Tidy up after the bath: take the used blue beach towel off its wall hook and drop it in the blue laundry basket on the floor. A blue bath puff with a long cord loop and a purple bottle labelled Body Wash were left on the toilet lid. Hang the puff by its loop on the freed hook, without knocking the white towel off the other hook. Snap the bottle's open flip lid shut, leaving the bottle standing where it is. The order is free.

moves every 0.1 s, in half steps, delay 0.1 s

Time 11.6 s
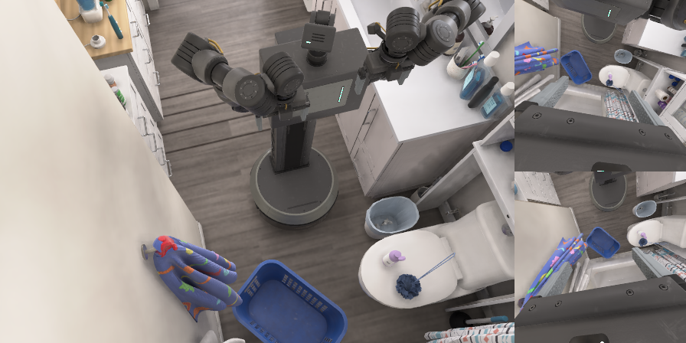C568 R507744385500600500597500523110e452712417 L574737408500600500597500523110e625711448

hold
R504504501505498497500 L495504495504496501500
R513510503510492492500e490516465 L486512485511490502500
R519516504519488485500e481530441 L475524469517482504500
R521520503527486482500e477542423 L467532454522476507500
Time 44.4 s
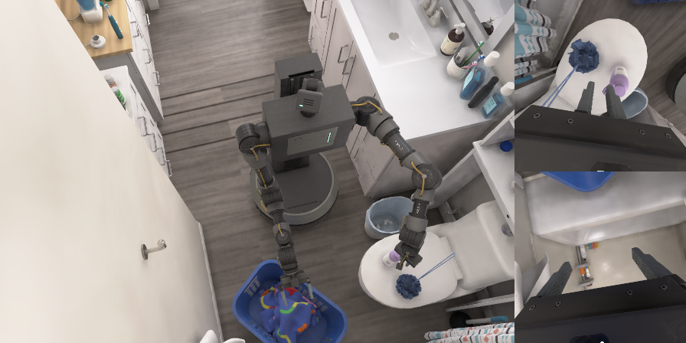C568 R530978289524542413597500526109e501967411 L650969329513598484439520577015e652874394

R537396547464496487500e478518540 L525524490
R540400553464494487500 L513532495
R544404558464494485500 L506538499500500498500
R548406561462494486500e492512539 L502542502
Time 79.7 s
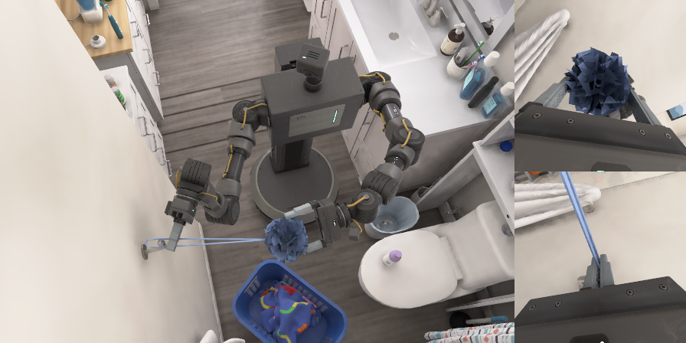C568 R432766303472512405503401486003e457835353 L512768313406500465474434570102e607795391

R499518509
R499520509500498496500
hold
hold
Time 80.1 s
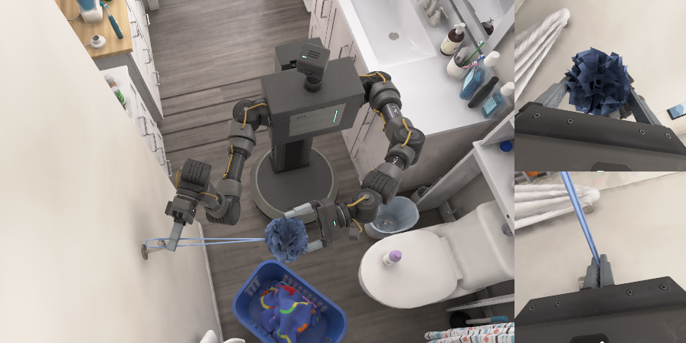C568 R432766303473510404503401488003e458836353 L512768314406500466474434571102e607795391

hold
R498512505507498495500 L494500496
R496508501511500496500 L493500492
R493518503513500495500 L490500491504498500500
R488528507515500494500 L486502492
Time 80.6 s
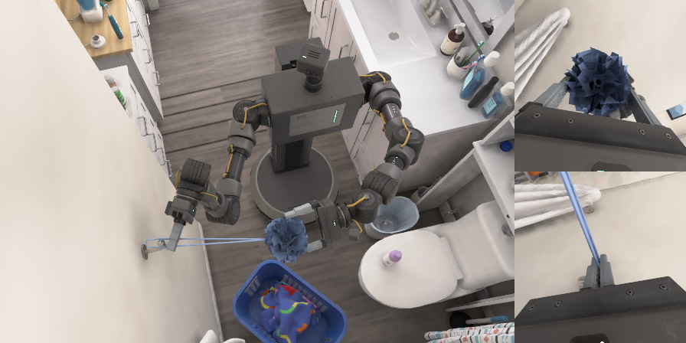C568 R432766303472513405503401486003e457835353 L512768313406500466474434570102e606795391

R484536515512500491500 L484502498499500498500
R483542522507500491500 L483500500495500498500
R489502500499500498500 L489500500500500500500
R486502501 L487498501
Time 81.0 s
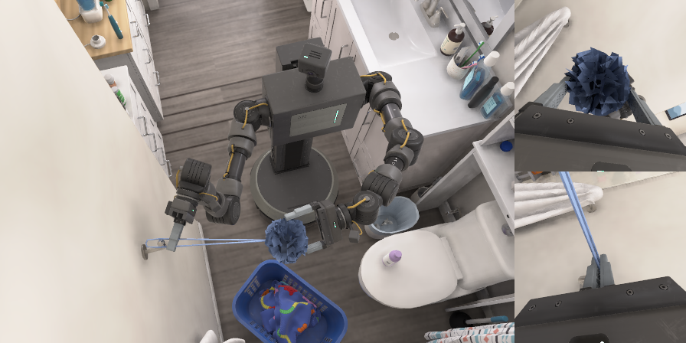C568 R432767303472514405503401485003e457835353 L512769313406500466475433570102e605795391

hold
R491506504
hold
L496500501
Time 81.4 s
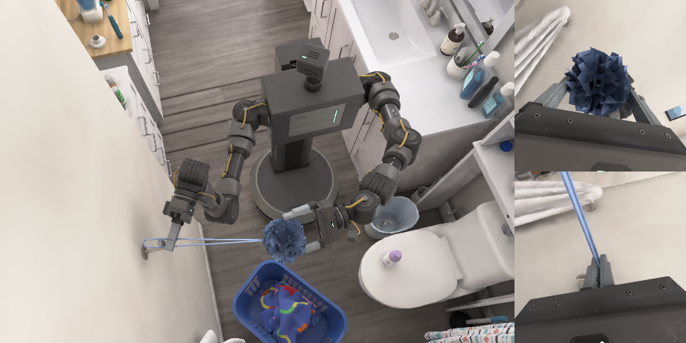C568 R431766303472514405504401485003e456834353 L510769313406500466475432569102e604795391

R500500504496498495500 L499494509496498500500
R505492502492494495500 L504486520491494499500
R510488503487488494500 L501484536487488499500
R510488505485482495500 L498488555485482499500
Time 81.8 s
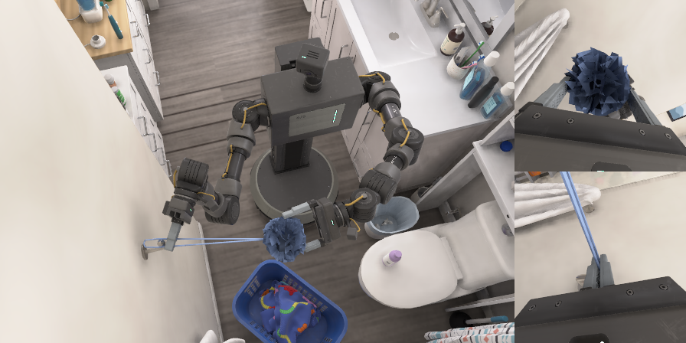C568 R431766303474511404503401487003e458835353 L510767314407500464473435571102e607794391

R511490506486480497500 L494496567485480499500
R510492509485478495500 L488500573486480497500
R504496509487480494500 L482502569486482497500
R497498510489482494500 L476502561489484498500
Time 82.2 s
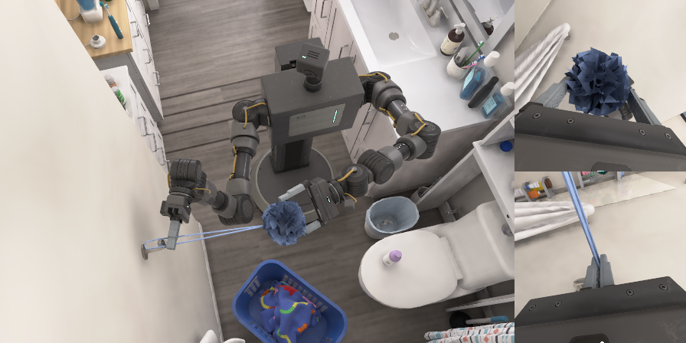C568 R433764304489502401503400498003e471832351 L510766326414496449460442572102e619790395

R498500505494490496500 L481502540493492498500
hold
hold
hold
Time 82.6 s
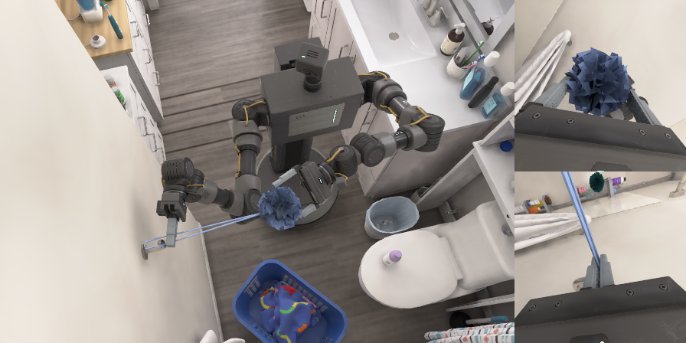C568 R433764306499496400501400504003e479826351 L507766335419495442453447571102e621786398

L497500503
hold
Re491514499
Re484522498
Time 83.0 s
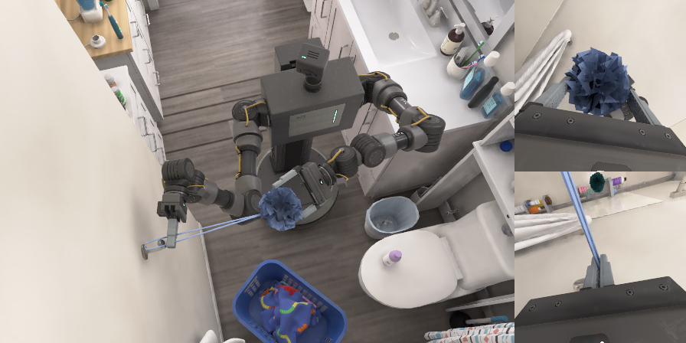C568 R433764305499496400501400504003e479826351 L508766335419495442453447571102e621786398

R502500499e475530497
Re471532498
Re471528498
Re470522499
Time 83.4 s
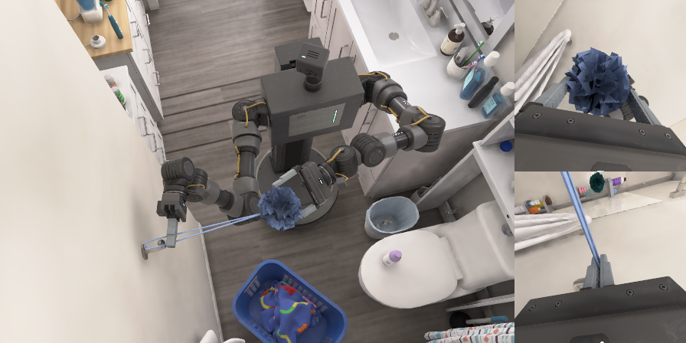C568 R433764305499496400501400504003e476830351 L508766335419495442453447571102e621786398

Re466520500
Re468518500
Re465516499
Re470512499
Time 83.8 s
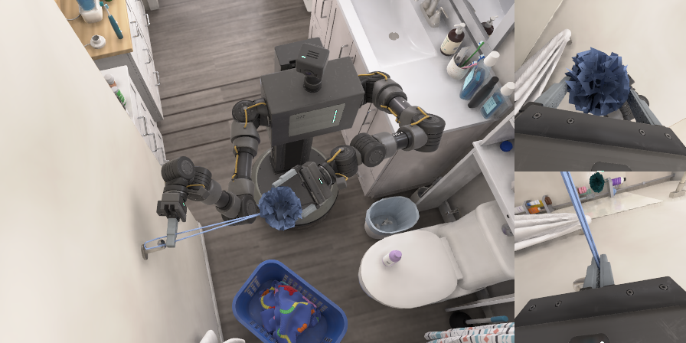C568 R433764305499496400501400504003e471833351 L507766335419495442453447571102e621786398

hold
hold
hold
R501506502502500499500 L493508509501500504500
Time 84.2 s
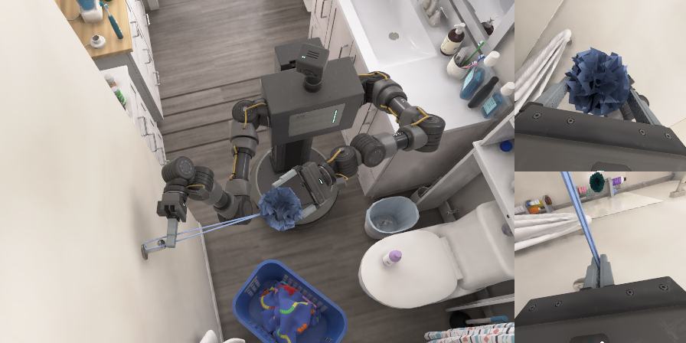C568 R433764305499496400501400504003e469833351 L507766335419495442453447571102e621786398

R501512502507498502500 L491514514504498505500
R500522500514498503500 L489514511511500506500
R499528498523498504500 L488506502518502508500
R496534501529498504500 L485502499523504508500
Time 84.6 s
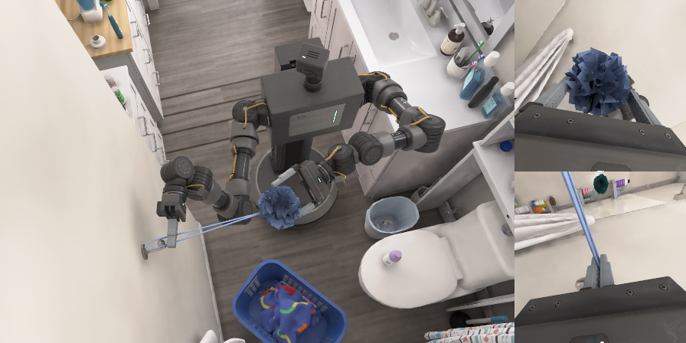C568 R433765305501500400503400500003e467833351 L507768336420495440453443568102e621786397

R494538507529498504500 L482500498520504507500
R492536512512496498500 L482500498505504502500
R491534514492496490500 L480498499488502496500e496498500
R489504498502500499500 L489500498500500500500
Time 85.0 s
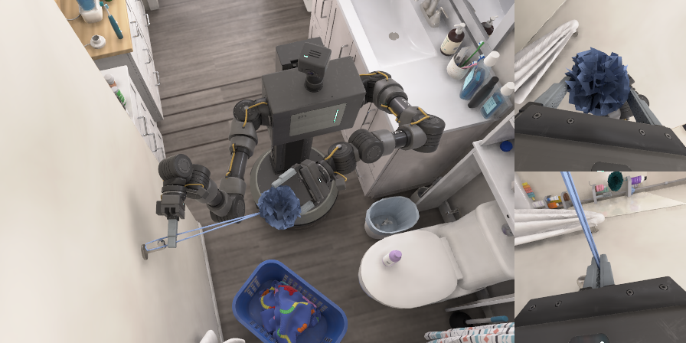C568 R433766305501510401507401490003e462831352 L507769337420499440455435561102e619786397

hold
hold
R491506499
hold
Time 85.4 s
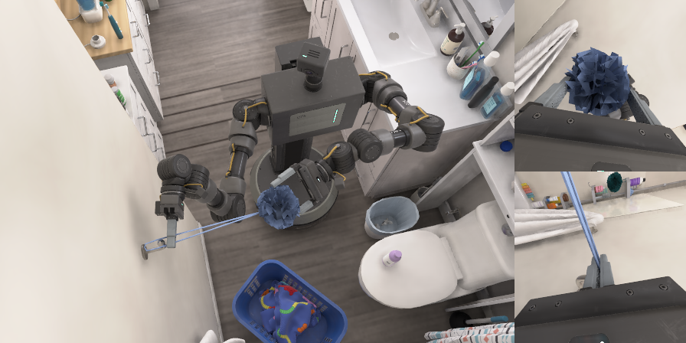C568 R433766305501510401508401490003e462831352 L506769337420499440455435561102e619785397

R494504502 L495496498
R497498503499502496500 L498488501497498499500
R500494504500500496500 L500486504
R500494504506498500500 L496490512503496501500
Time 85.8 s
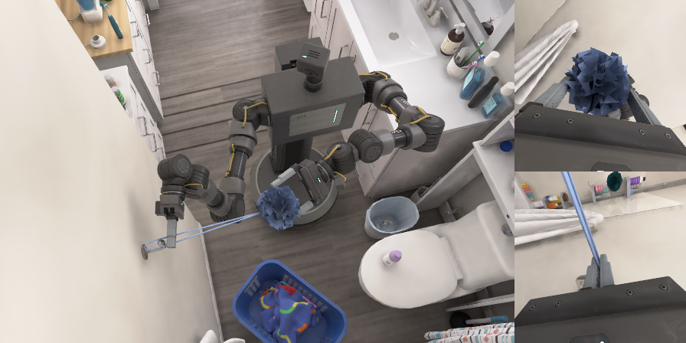C568 R433766305501510401507401490003e462831352 L507768337420499440455435561102e619785398

R500496504510496503500 L495496515506496504500
L498498511
hold
R502500499 L502500499500500500500
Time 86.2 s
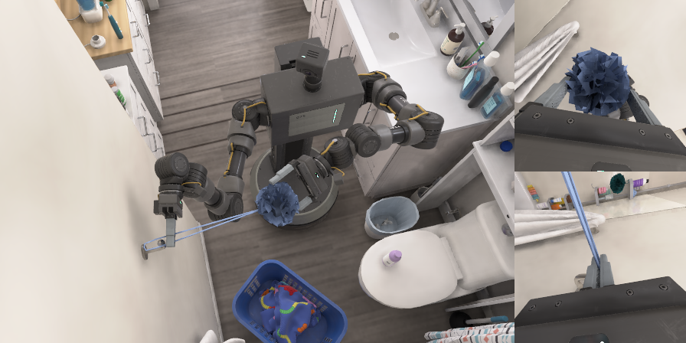C568 R432765306503514401508401486003e461828353 L506767339422500438454433558102e619783399

R500502500
hold
hold
R498504501 L496504501
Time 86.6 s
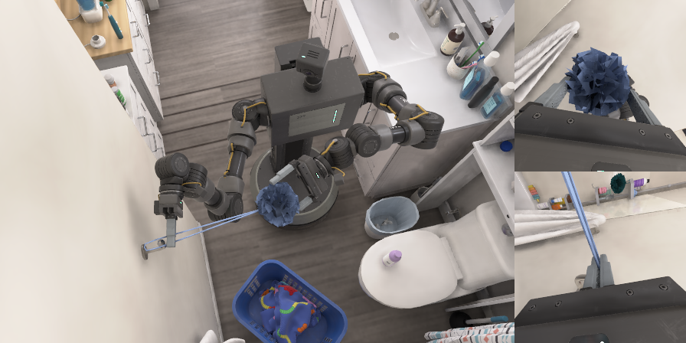C568 R433765306503514401508401486003e461828352 L506767339422500438454433558102e619783399

R496510500501500497500 L493510503
R496514501503498497500 L493510503
R498516505506498498500 L494504500
R500518506505504496500 L505500485497506499500
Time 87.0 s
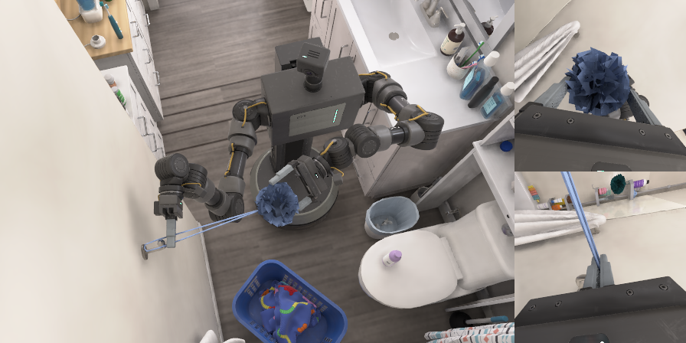C568 R433766305503514401508401487003e461829352 L506768339422500437454433558102e618783399

R503516507505510496500 L517498466496512500500
R504518505503518497500 L524498441495520498500
R504518505502524495500 L527498427493524498500
R505520502500526494500 L526498419491526499500
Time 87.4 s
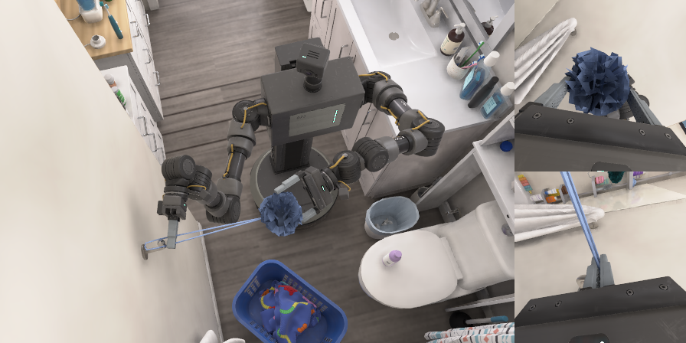C568 R432766305492512401506401488003e458832353 L509769330415500447460435564102e620788396

R504520500500524494500 L523496416489526500500
R504522500500522496500 L517494423491522499500
R503522503502518495500 L510494436491518499500
R498524505504510494500 L498496462494510500500
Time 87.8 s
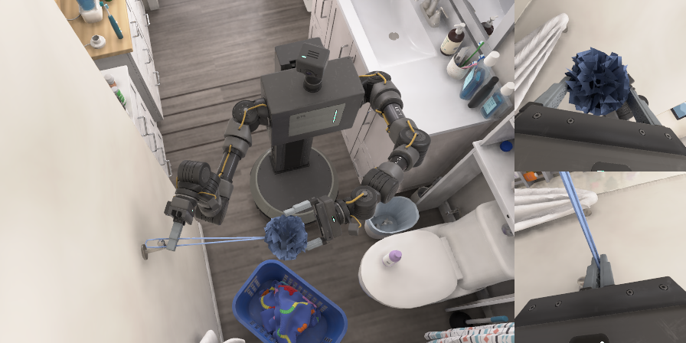C568 R432766304473507404503400492003e448839355 L512769314406497465474438574102e612796390

R492526507 L485496489496504500500
R486526508 L475496503
R481528507 L468498506497502497500
R481528507 L467500504
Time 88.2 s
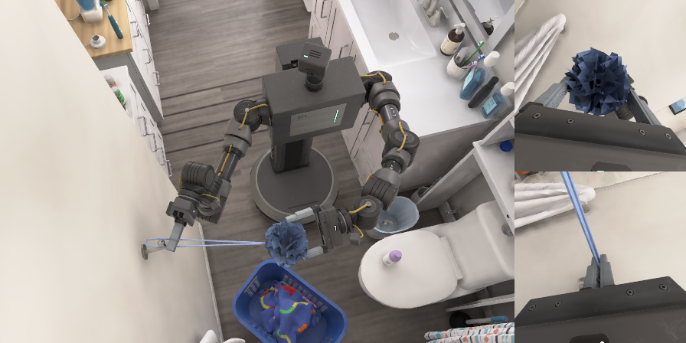C568 R432766303470506405503400493003e444840357 L512769311405497468476440576102e602797390

R479528508 L465500505
hold
R479528508508500493500
hold
L464502506
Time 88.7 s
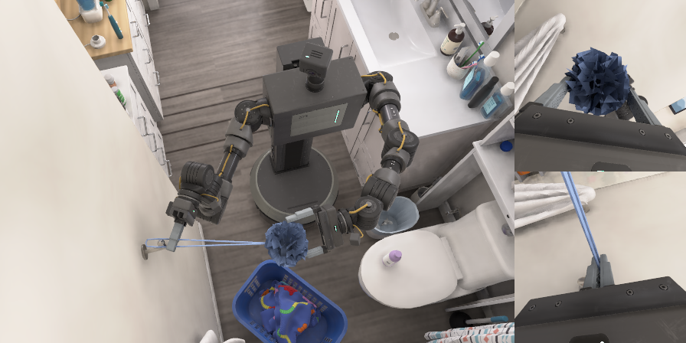C568 R432766303470506405503400493003e444840356 L512768311405497468476440576102e601797390

hold
R478530509 L460502507
R474532510 L454502509499504496500
R472532511508496493500 L449504522497500497500
R472532511505486492500 L445504545497492497500
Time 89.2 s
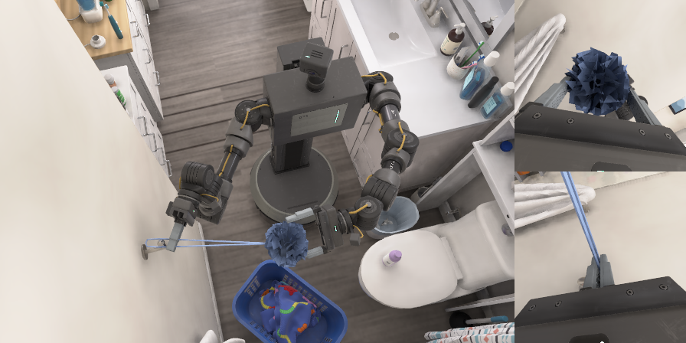C568 R432766303470506405503400493003e444841357 L512769310405497468476440576102e600797390

R474530510503478492500 L442504566495484498500e561500502
R472530511501474491500 L437502580492480497500
R472528511499472492500 L431504587492478497500
R469526510496470491500 L424506592492476497500
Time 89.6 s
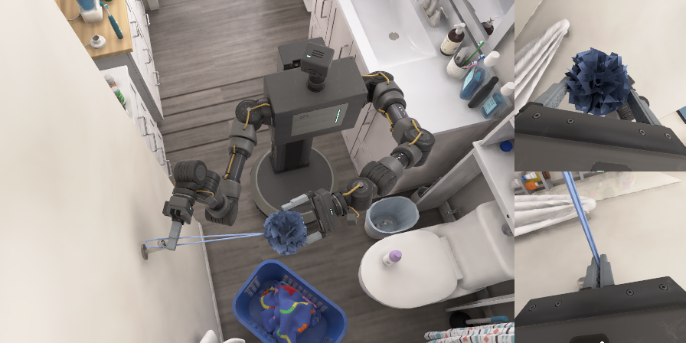C568 R432766304483504401503400496003e456840353 L511768321411496455465441573102e613795391

R469526508496468491500 L418508594492476495500
R478524509497476493500 L436506572492482495500
R497520508502488495500 L476502537495492498500
R504520505505504496500 L506500489496506500500
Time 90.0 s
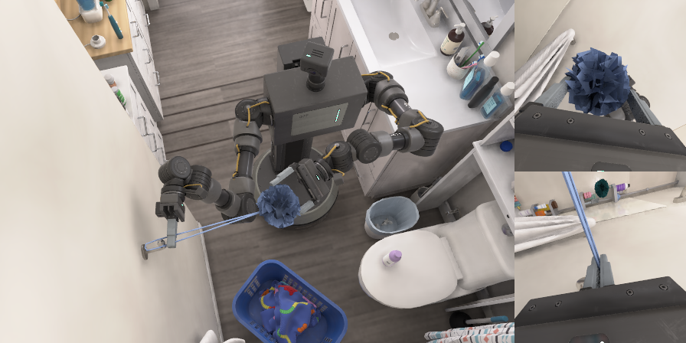C568 R433766306506498400502400502003e470831351 L506769339423495437449445566102e617788396

R505522502502520495500 L526500445494522500500
R504522499502528495500 L532500417491530499500
R505524496502530495500 L531498409491532499500
R507526495502528495500 L526496413491528499500
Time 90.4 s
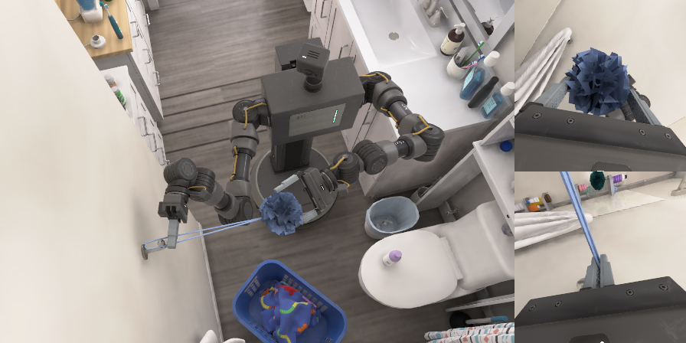C568 R433766305494496400502400504003e467837351 L509769330416494447457448574102e621794392

R507526495502524495500 L520496419492524501500
R506528493502522495500 L515498423492522501500
R490532497504514494500 L488502453496516500500
R474536499506504493500 L455504490497508497500
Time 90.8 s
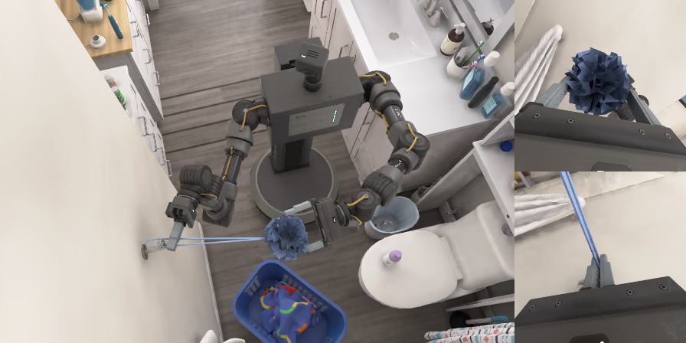C568 R432765304474492404501400508003e450846355 L512769313406492466473452584101e609800388

R473534502505490492500 L446502525497496497500
R474532504501482491500 L440504551494488496500
R473530502499476492500 L438506567492482497500e558484512
R471530503496472491500 L432508580492480497500e544476515
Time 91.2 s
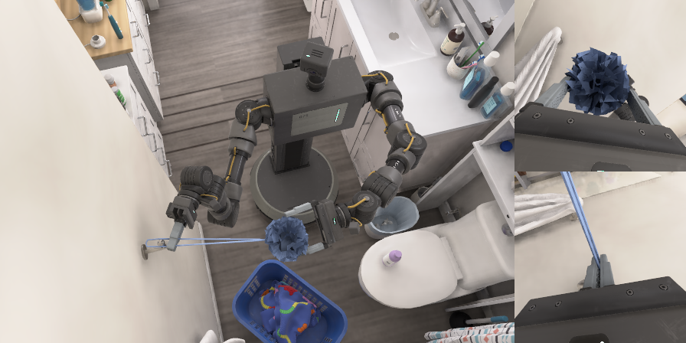C568 R432765304477490403501401510003e457847353 L512768315408492462470454583101e609799389

R467528504496470489500 L425508589492478495500
R465528503494468490500 L418510594491476493500
R468526502494470490500 L421510584491478493500
R484524502497480493500 L452506553494486496500
